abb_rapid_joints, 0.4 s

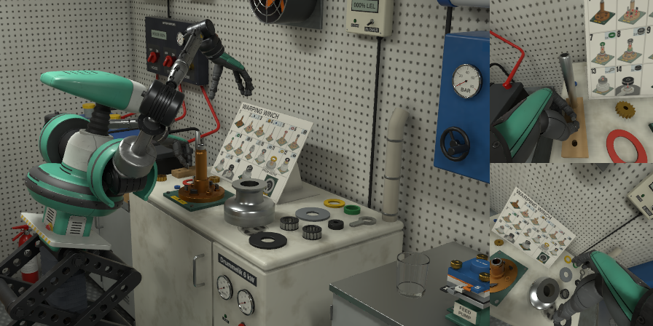R joints 16 139 47 95 126 -84 37, 455 -201 1209, 0 0 -100, 100 0 0, 96, tips 15 -12 123, 21 106 124, 4 106 125, -13 107 122, -28 104 102. L joints 89 81 -70 122 64 -53 77, 571 254 853, 16 -44 -88, -94 -34 0, 0, tips 15 -35 124, 16 -55 126, 7 -45 64, -10 -42 57, -22 -41 52. Torso joints 119. Base. Camera -666 -1875 1595, 55 78 -29, 82 -58 0
T_ROB_R: MoveAbsJ [15.9,138.8,47.1,95.0,125.9,-84.5,37.5], vmax, fine, tool0;
T_ROB_R: g_MoveTo 96.0;
T_ROB_R: Set_thumb [15.0,-12.0,123.1];
T_ROB_R: Set_index [21.1,105.6,124.2];
T_ROB_R: Set_middle [4.0,106.3,125.3];
T_ROB_R: Set_ring [-12.5,106.7,121.6];
T_ROB_R: Set_little [-28.1,104.4,102.2];
T_ROB_L: MoveAbsJ [88.6,81.1,-70.0,121.8,63.6,-53.5,76.9], vmax, fine, tool0;
T_ROB_L: g_MoveTo 0.0;
T_ROB_L: Set_thumb [15.5,-35.4,124.4];
T_ROB_L: Set_index [16.3,-55.4,126.2];
T_ROB_L: Set_middle [6.6,-44.7,64.4];
T_ROB_L: Set_ring [-10.4,-42.4,57.4];
T_ROB_L: Set_little [-21.7,-41.4,52.4];
Set_torso [118.7];
Set_base [0.0,0.0,0.0];

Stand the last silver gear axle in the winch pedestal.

T_ROB_L: MoveAbsJ [91.1,81.2,-67.1,122.1,69.2,-56.8,73.4], vmax, fine, tool0;
T_ROB_L: Set_thumb [17.3,-41.7,122.8];
T_ROB_L: Set_index [17.4,-48.0,123.9];
T_ROB_L: Set_ring [-10.6,-42.6,57.2];
T_ROB_L: Set_little [-21.1,-40.6,52.2];
